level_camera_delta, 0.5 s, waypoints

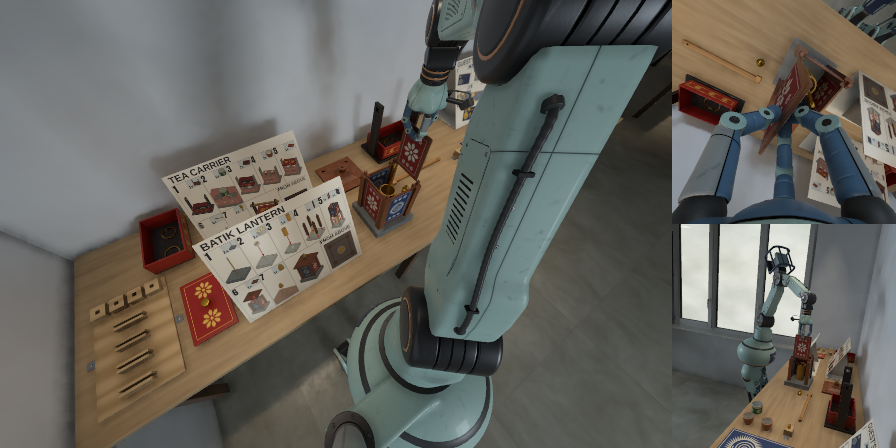R 226 407 560, 5 100 5, -87 7 -49, 1, tips 0 -12 146, 5 4 145, -6 4 145. Base. Head -32 57. Camera 1550, 0 84 54, 100 0 0

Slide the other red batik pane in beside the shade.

R500512500500500500499t500509495i490493493m510494494 B500500500 E500500
